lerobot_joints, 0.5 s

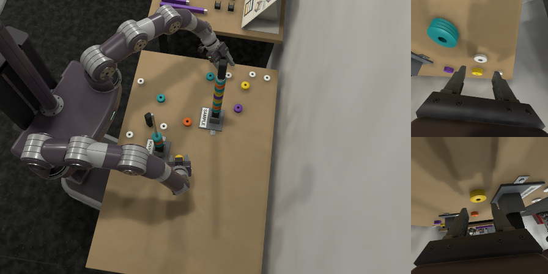R joints -16 72 6 77 -121 -54 30, 429 79 58, -32 63 -71, -89 -45 0, 52. L joints 62 77 8 59 -112 -48 49, 446 593 54, 68 -19 -71, 26 97 0, 60. Torso joints 680. Base. Camera 682 -371 1568, -12 36 -93, 92 40 4
{"right_j1.pos": -16.0, "right_j2.pos": 72.4, "right_j3.pos": 5.9, "right_j4.pos": 77.4, "right_j5.pos": -121.0, "right_j6.pos": -53.7, "right_j7.pos": 30.2, "right_grip.pos": 55, "left_j1.pos": 62.3, "left_j2.pos": 77.5, "left_j3.pos": 8.3, "left_j4.pos": 58.8, "left_j5.pos": -112.4, "left_j6.pos": -48.3, "left_j7.pos": 49.5, "left_grip.pos": 64, "t1.pos": 680.0, "forward.pos": 0.0, "left.pos": 0.0, "turn_left.pos": 0.0}

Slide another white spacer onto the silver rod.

{"right_j1.pos": -16.0, "right_j2.pos": 72.4, "right_j3.pos": 5.9, "right_j4.pos": 77.4, "right_j5.pos": -121.0, "right_j6.pos": -53.7, "right_j7.pos": 30.1, "right_grip.pos": 55, "left_j1.pos": 60.7, "left_j2.pos": 83.1, "left_j3.pos": 7.3, "left_j4.pos": 54.0, "left_j5.pos": -111.6, "left_j6.pos": -47.5, "left_j7.pos": 50.2, "left_grip.pos": 64, "t1.pos": 680.0, "forward.pos": -0.1, "left.pos": 0.0, "turn_left.pos": 0.0}
